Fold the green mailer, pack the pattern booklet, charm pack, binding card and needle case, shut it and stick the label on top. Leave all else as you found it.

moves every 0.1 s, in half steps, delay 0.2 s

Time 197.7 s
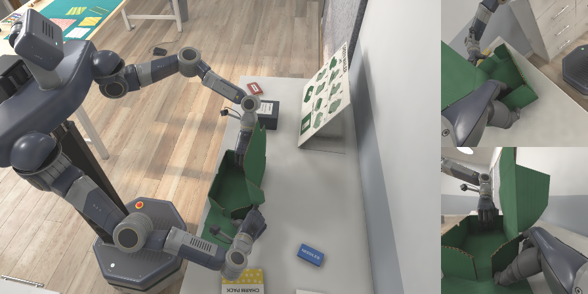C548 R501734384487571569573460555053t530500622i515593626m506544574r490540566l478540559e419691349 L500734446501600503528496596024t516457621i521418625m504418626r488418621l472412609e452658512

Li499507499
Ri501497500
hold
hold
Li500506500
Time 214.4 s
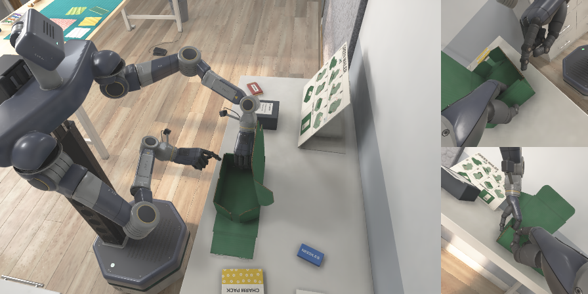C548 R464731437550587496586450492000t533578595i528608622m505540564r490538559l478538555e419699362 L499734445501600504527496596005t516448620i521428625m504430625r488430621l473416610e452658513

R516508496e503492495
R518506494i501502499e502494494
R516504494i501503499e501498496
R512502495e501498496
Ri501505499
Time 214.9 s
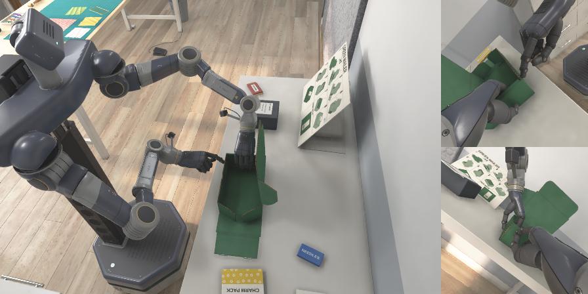C548 R468734436550586496586450492000t533578595i528607622m505540564r490538559l478538555e419699362 L499734445501600504527496596005t516448620i521428625m504430625r488431621l473416610e452657513

hold
Ri501507498
Ri501506498
Lt501486492i500506499m501508497
Lt503477486i500512498m501510496r500502500
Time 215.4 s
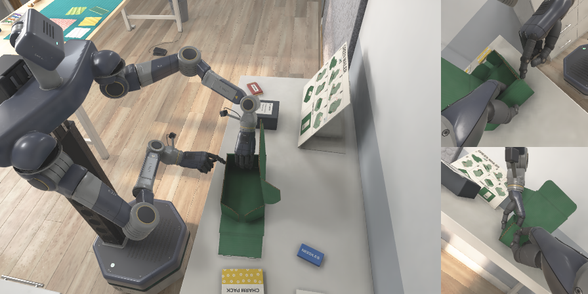C548 R468734436550586496586450492000t533578595i528606623m505540564r490538559l478538555e419699362 L500734445501600504527496596004t516448620i521427625m504430625r488431621l473416610e452658513

Ri502506497 Lt504475484i500513497m501511495
Lm501511496r500502500
Ri502507497 Lr500502500
Ri502509496
Lr500503500
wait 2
R487486494500494500500i503508497
R473468491500486500500
R484446491500486506500i502506498
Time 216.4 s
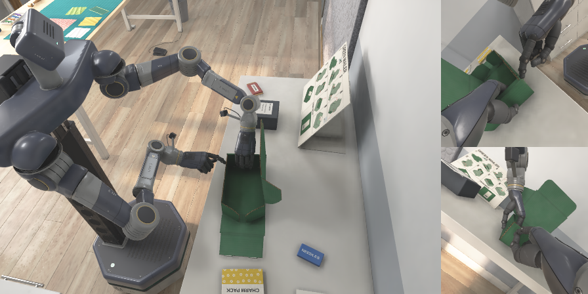C548 R468734436550587496586450492000t533578595i528608621m505540564r490538559l478538555e419699362 L500734445501600504527496596003t516448620i520428625m504431625r487433621l473416610e452658513

R503436495500490516500i499498501e516464479 Lr500503499
R522446495497486528500i498495503e520456480
R532462498497482536500i498494503e516458477
R535470499497480541500e517456482
R533472499498480539500e518456488
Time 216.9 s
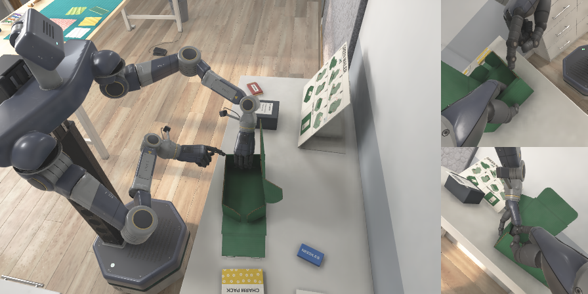C548 R468721434536593501593464505000t533578595i530612621m505540564r490538559l478538555e422690354 L499734445501600504527496596003t517447620i521427625m504431625r487433621l473416610e452658513

R517480498500488525500
R502492499502496509500
hold
hold
R496514501501496498500
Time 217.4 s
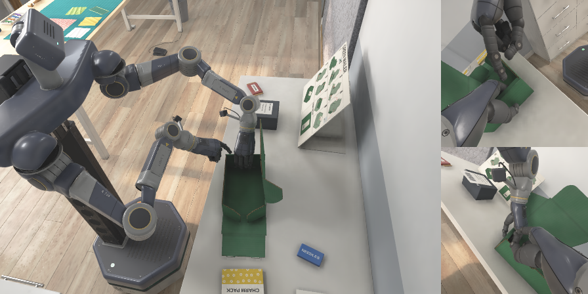C548 R473716434514599503598486516000t533578595i529610622m505540564r490538559l478538555e424683352 L499734445501600504527496596003t517447620i521427625m504431625r487433621l473416610e452658513

R496528501500492500500
R496530499
R496526499
R494526498 Lt501476484
R495530497i501499500
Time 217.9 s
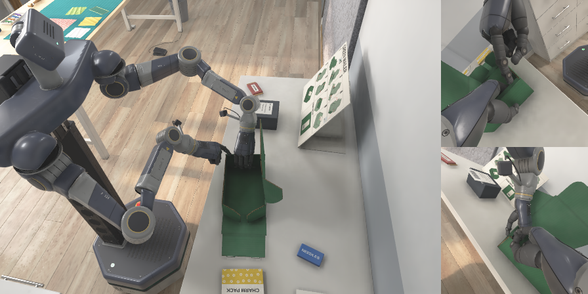C548 R473721435514599503597486520000t533578595i529610621m505540564r490538559l478538555e422686351 L499734445501600504527496596003t517447620i521427625m504431625r487433621l473416610e452658513

R497534497
R497538497i500493502e498506499
R499542496i500490504e499504502
R500544494i499487506e499506504
R500548494i498484507
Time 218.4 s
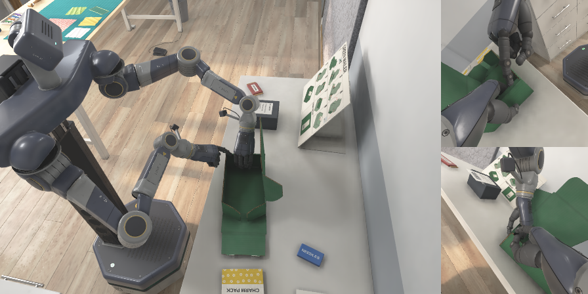C548 R472724435519598506596480520000t533578595i530621616m505540564r490538559l478538555e419690349 L499734445501600504527496596003t517447620i520427625m504431625r487434621l473416610e452658513

R500548494i496481509
R500544494i495476511
Ri494476512
Ri493470513
Ri493467513
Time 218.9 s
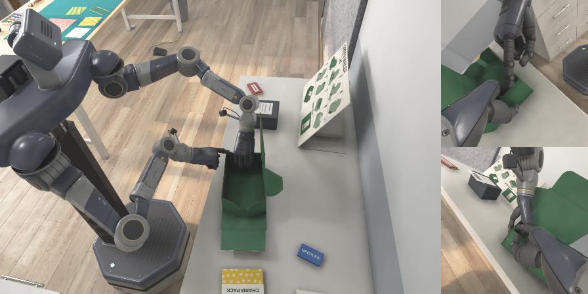C548 R471727435522597508595477520000t533578595i533627612m505540564r490538559l478538555e417692348 L499734446501600504527496596004t517448620i520428625m504431625r487434621l473416610e452658513

Ri493465513 Lt501477486i501510499m500509497
Ri493463513 Lt500482489i501508499m500508497
Ri493462513 Lt499486492i500506499m501507498r500501500
Lt499489494i500505499m501506498
Ri495459512 Lt499491495i500504499
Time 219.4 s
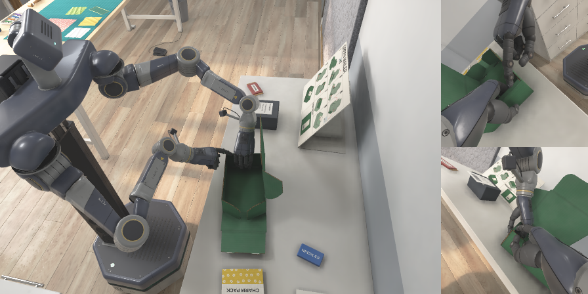C548 R472726434523597509595476520000t533578595i530624614m505540564r490538559l478538555e417692348 L499734445501600504527496596004t517448620i521428625m503431625r487434621l473416610e452658512

Ri496460512 Lt499492497m500505499l500499500
Ri496458512 Lt499493497i500503500
Ri496457512 Lt499494497m500504499
hold
Lt499494497l500499500
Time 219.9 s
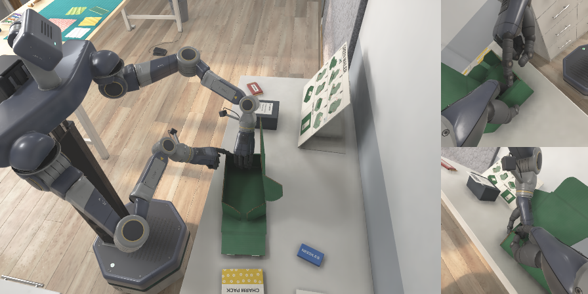C548 R472726434524597509595475519000t533578595i529623615m505540564r490538559l478538555e417692348 L499734445501600504527496596005t516450621i521428625m504431625r487434621l473415610e452658512

hold
R497542497 Lt499492496i500504499
R499524498 Lt500489495i500505499m501505498
R503506497
R502492501i497461509 Lt500489495
R499478498e526466513
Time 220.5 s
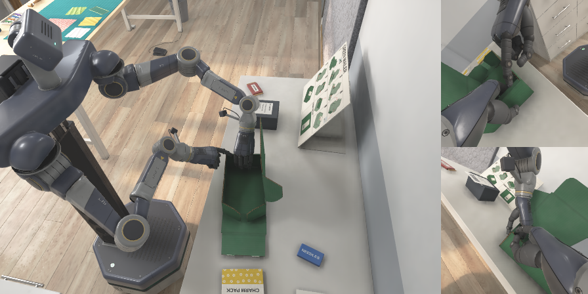C548 R473724434522597508595477519000t533578595i529617618m505540564r490538559l478538555e419690349 L499734445501600504527496596005t516449621i520428625m504431625r487434621l472414610e452658512

R491468487i497469504e519464499
R491454471i499488500
R486456444i501508499
R481466423i502522497
R484476411500496500500i503523496e448490424
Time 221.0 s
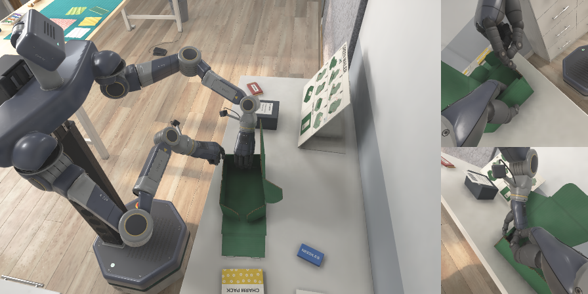C548 R472715430514599504597485520000t533577596i526583626m505540564r490538559l478538555e420684345 L499734445501600504527496596004t517449621i521428625m504431625r487434621l472414610e452658513

R493482409500490500500i502516496
R510490407499482502500i501508498
R526496410500474500500
R534500410500472500500e435486448
R534502410500470500500
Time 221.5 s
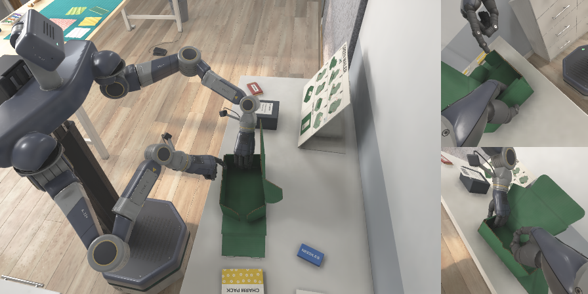C548 R472710405513599505594486529000t533578595i529609622m505540564r490538559l478538555e402682325 L499734445501600504527496596004t517449621i521428625m504431625r487434621l472414610e452658513

R534502410500468500500
R534502410500468500500
R536502410499470498500
R532502418501472498500
R517500451500480500500
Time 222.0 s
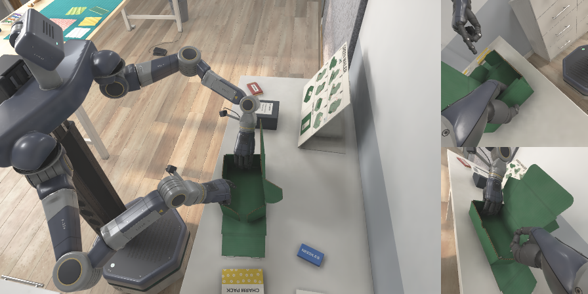C548 R482710380511599509582486555000t533578595i529610622m505540564r490538559l478538555e392680318 L499734445501600504527496596004t517449621i521428625m504431625r487434621l472414610e452657513

hold
hold
hold
hold
hold
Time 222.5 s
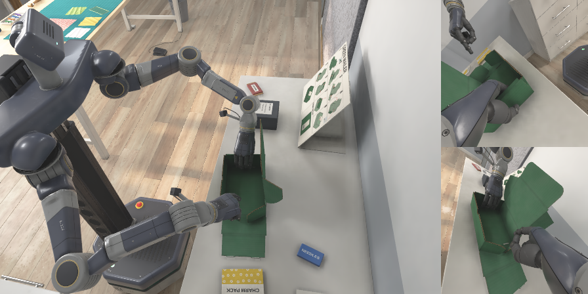C548 R485710371511599510575485564000t533578595i529610622m505540564r490538559l478538555e392680318 L499734445501600504527496596004t517449621i521428625m504431625r487434621l472414610e452657513

R499500502
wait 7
Lm500505499r501502499
hold
hold
hold
Lt499491496i501504499r500501500
hold
hold
Lt497514504i499500500m500501500r500501500
Lt496520506m500501500
Lt496521505m500500499
R498500501 Lt499507502m500499500r500499500
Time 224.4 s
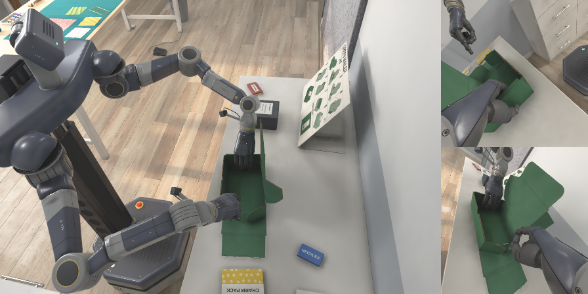C548 R486711371511599510575486564000t533578595i529610622m505540564r490538559l478538555e392680318 L499734445501600504527496596010t515454623i521427625m504431625r488434621l472414610e452658513

Lt501494498r500499500
Lt502489498
Lt502491497
Lt501494498
Lm500501500
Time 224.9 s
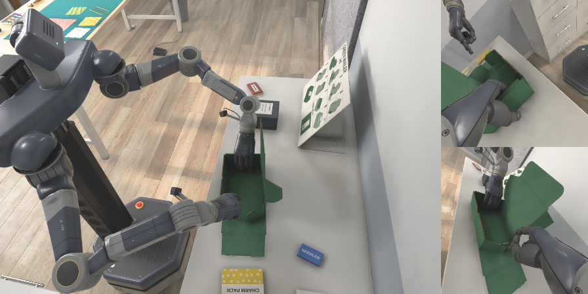C548 R486711371511599510575486564000t533578595i529610622m505540564r490538559l478538555e392680318 L499734445501600504527496596016t514460625i520427625m504430625r488434621l472414610e452657513

Lt500498499
hold
Lt500497499
R496498507500502500500 Lt500496498
R483498541500514500500e501490496 Lt501495497
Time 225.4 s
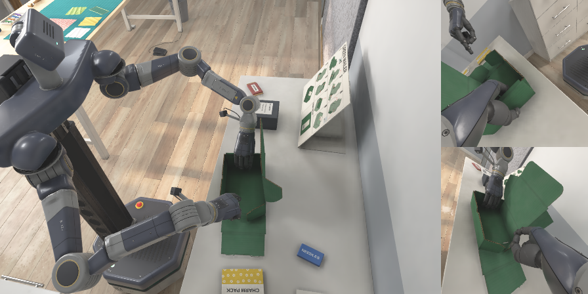C548 R486711371511599510575486564000t533578595i529610622m505540564r490538559l478538555e392680318 L499734445501600504527496596012t515456623i520427625m504430625r488434621l472414610e452657513

R469498577500526500500
R463496594500532500500 Lt501494497
R464494598500532500500 Lt501492496
R464496596500532500500 Lt501491496
R465498594500532500500
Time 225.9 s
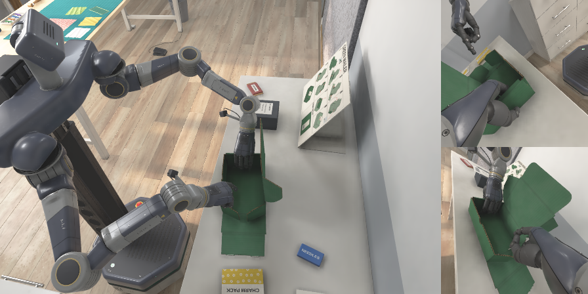C548 R479710387512599507586486548000t533578595i529610622m505540564r490538559l478538555e396678319 L499734445501600504527496596011t516454621i520426625m504430625r488433621l472414610e452658513

R465498592500532500500
R468500591500530500500
R482506584500520500500e569502568
R496512576500512500500e558500563
R507516568e546502560
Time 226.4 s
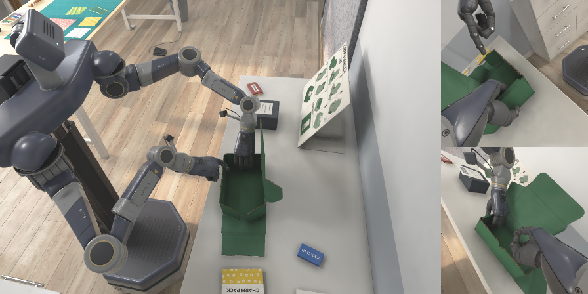C548 R471710413514599504596486522000t533578595i529610622m505540564r490538559l478538555e414680334 L499734445501600504527496596010t516453621i520426625m504429625r488433621l472414610e452658513

R512520565e536506557
R512520565e533506556
R511520561e527506553
R507512535
R501502511
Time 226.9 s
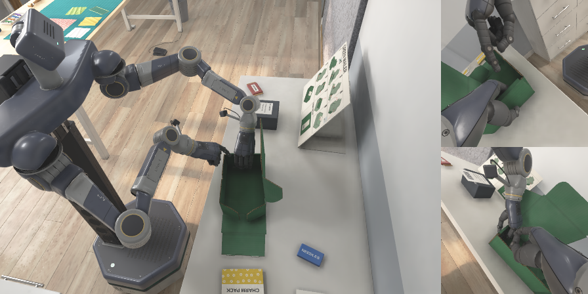C548 R473715430513599503597486519000t533578595i529610622m505540564r490538559l478538555e423681348 L499734445501600504527496596010t516453621i520426625m504429625r488433621l472414610e452658513

hold
R497498497
hold
hold
hold
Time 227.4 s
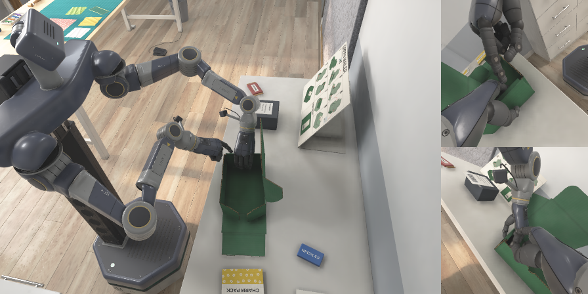C548 R474717435514599503597486519000t533578595i529610622m505540564r490538559l478538555e425681352 L499734445501600504527496596010t516453621i520426625m504429625r488433621l472414610e452658513

R497498497
hold
hold
hold
R496512501500498500500
R493526504
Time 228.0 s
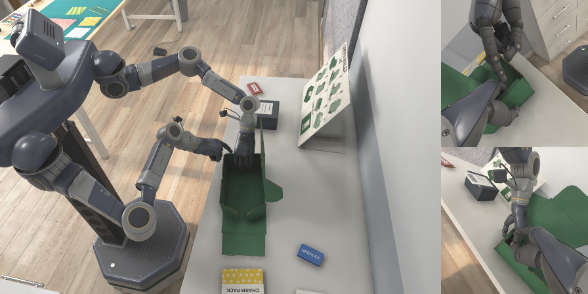C548 R474717435514599503597486519000t533578595i529610622m505540564r490538559l478538555e425681351 L499734445501600504527496596010t516453621i520426625m504429625r488433621l472414610e452658513

R494528500
R494524498
R493522496i500501499
R493528494
R496532493i500496501e495506495
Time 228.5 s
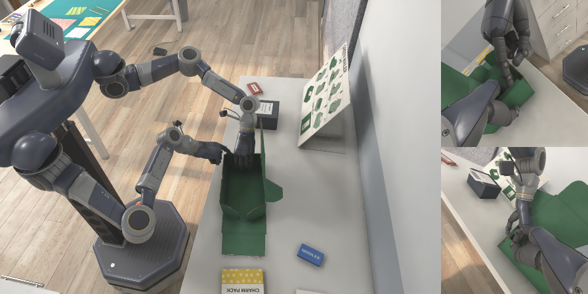C548 R473722435515599504597485520000t533578595i529613620m505540564r490538559l478538555e423684351 L499734445501600504527496596010t516453621i520426625m504429626r488433621l472414610e452658513

R498534493i499495502
R498536493496500507500i499492504 Lt499503503
R498538493i498489505
R499534496i497486507
Ri496482508 Lt500498500
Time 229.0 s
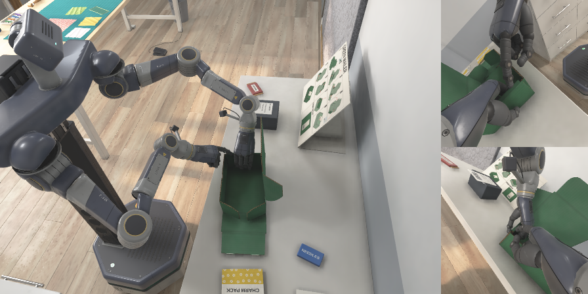C548 R472725435520598507596479521000t533578595i532624614m505540564r490538559l478538555e420688349 L498734445501600504527496596013t514456623i520427625m504430625r488433621l472414610e452658512

Ri496480509 Lt501496498
Ri495477510 Lt500500499
Ri495476510 Lt499504500
Ri495475511 Lt499505500
R500500500500500500500i495473511 Lt500500499
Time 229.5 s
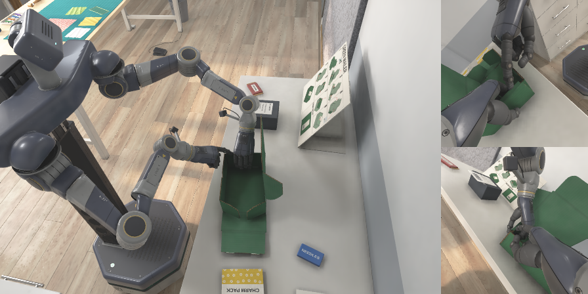C548 R472725435521598507595478521000t533578595i531624614m505540564r490538559l478538555e420688348 L498734445501600504527496596013t514457623i520427625m504431625r488433621l472414610e452658512

Ri495471511 Lt501496499
R498508501i497475507
Ri501500500
Ri502510498 Lt500497499
R496498499i503512497 Lt500496499
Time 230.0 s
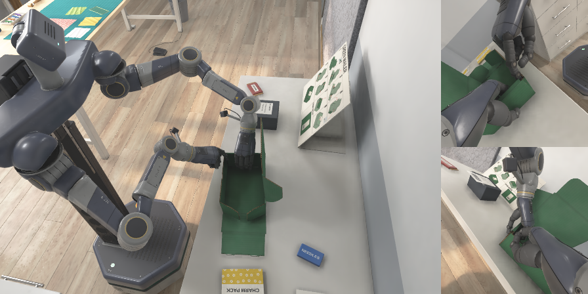C548 R473726435522597508595477521000t533578595i526595625m505540564r490538559l478538555e419689348 L499734445501600504527496596013t515457623i520427625m504431625r488433621l472414610e452658513

R499508496496502507500i502508497 Lt501493497
R500522492494502515500i501503499 Lt501491496
R500520494494502513500i501503499
Lt501492496
Lt501492496
